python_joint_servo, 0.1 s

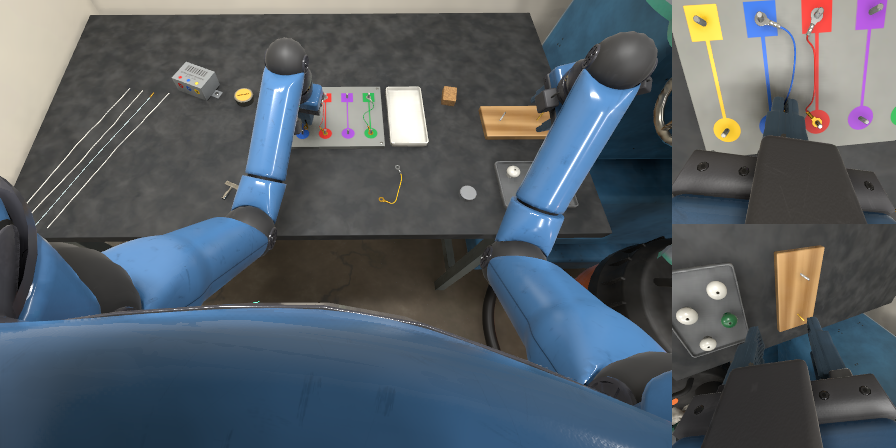R joints 11 31 108 0 -111 -120, 628 -321 166, 45 -9 -89, 85 34 40, 50. L joints -3 27 92 1 -102 0, 637 180 43, 28 -3 -96, -7 -100 2, 3. Torso joints 560. Camera 88 11 682, 39 7 -92, 17 -98 0
right.servo_j([0.189, 0.535, 1.882, -0.003, -1.936, -2.087])
right.gripper.move(0.050)
left.servo_j([-0.057, 0.472, 1.598, 0.018, -1.780, -0.004])
left.gripper.move(0.003)
torso.move(0.560)

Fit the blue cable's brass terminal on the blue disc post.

right.servo_j([0.190, 0.535, 1.882, -0.003, -1.937, -2.087])
left.servo_j([-0.048, 0.513, 1.554, 0.008, -1.846, -0.020])
left.gripper.move(0.000)
